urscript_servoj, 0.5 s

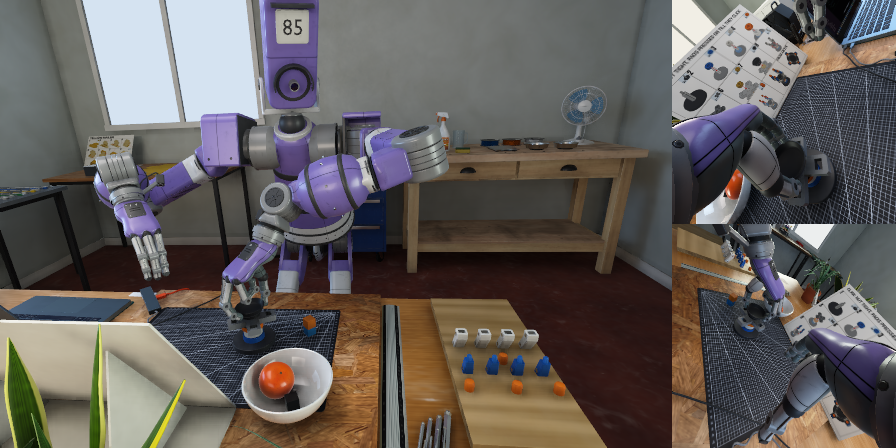R joints 41 61 6 129 81 -83 -9, 416 -258 171, 0 -1 -100, 70 71 -1, 96, tips 15 -12 123, 21 106 124, 4 106 125, -13 107 122. L joints 125 26 -109 117 49 -56 67, 473 -37 99, 3 5 -100, -77 63 1, 48, tips 15 -11 124, 24 -75 125, 6 -74 124, -10 -43 56. Torso joints 360. Base. Camera 1081 223 479, -94 -11 -32, -11 99 -4
servoj([0.7106, 1.0671, 0.1013, 2.2453, 1.4172, -1.4520, -0.1484]) # right
rq_move(0) # right
set_thumb([0.015, -0.012, 0.123]) # right
set_index([0.021, 0.106, 0.124]) # right
set_middle([0.004, 0.106, 0.125]) # right
set_ring([-0.013, 0.107, 0.122]) # right
servoj([2.1854, 0.4620, -1.9036, 2.0413, 0.8517, -0.9791, 1.1620]) # left
rq_move(127) # left
set_thumb([0.015, -0.011, 0.124]) # left
set_index([0.024, -0.075, 0.125]) # left
set_middle([0.006, -0.074, 0.124]) # left
set_ring([-0.010, -0.043, 0.056]) # left
set_torso([0.360])
set_base([0.000, 0.000, 0.0000])

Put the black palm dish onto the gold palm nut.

servoj([2.2058, 0.4683, -1.8894, 2.0520, 0.8827, -0.9890, 1.1502]) # left
rq_move(165) # left
set_thumb([0.016, -0.024, 0.123]) # left
set_index([0.023, -0.067, 0.124]) # left
set_middle([0.006, -0.068, 0.123]) # left
set_ring([-0.010, -0.044, 0.056]) # left
